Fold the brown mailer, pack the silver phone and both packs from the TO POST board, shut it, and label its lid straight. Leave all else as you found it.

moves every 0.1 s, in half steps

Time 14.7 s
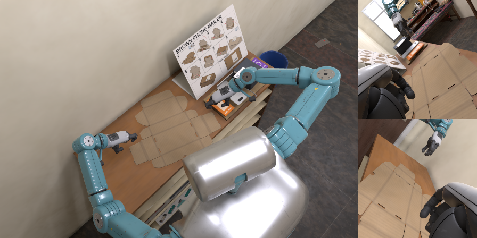C561 R523773414483599496404483477028t516517607i516577608m506543574e615707397 L424773370514598510418517445028t516483607i516423608m506456574e421746292

hold
hold
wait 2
R497544501 L503544504
R494588499 L506588507
R491610500 L509610509
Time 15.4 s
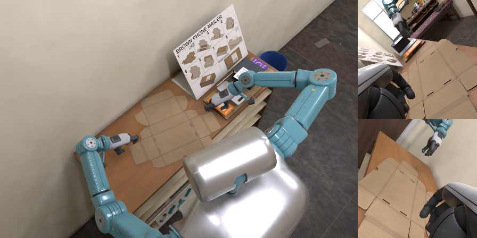C561 R522782414483598496404483477028t516517607i516577608m506543574e613713398 L424782371515598509418517445028t516483607i516423608m506456574e423749292

R493602501 L507602508
R496580500 L507582503
R496556498 L504556502
R498534499 L504532502
R500520500 L502518501
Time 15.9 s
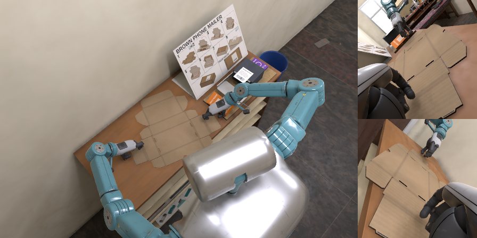C561 R521800414483599496404483477028t517517607i516577608m506543574e610725399 L426801372515598510418518445028t516483607i516423608m506456574e428753294

R502524501 L501514503
R502528501 L500514504
Rt499500500
R503528499
Rt499500500
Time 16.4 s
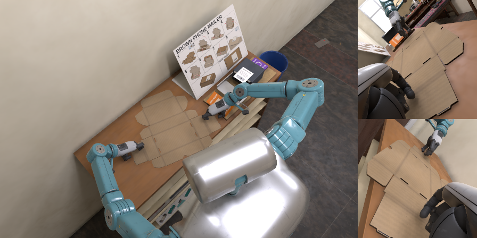C561 R521800414486599498404486477028t516517606i516577608m506543574e609725399 L426803372514598510418517445028t517482606i516423608m506456574e428753295

hold
hold
R500520500 L501502503t499501500
R502512501 L501500503
R502506501
